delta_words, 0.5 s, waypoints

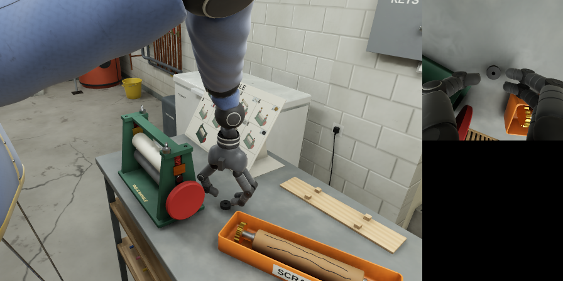R 50 545 706, 0 100 0, 91 1 -42, 44, tips 0 -34 158, 15 33 160, -15 32 160. Camera 581, 1 45 89, 100 -2 0

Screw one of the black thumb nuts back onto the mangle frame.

R down 35 near 1 tipaway 0 open 1i500499500m500500500
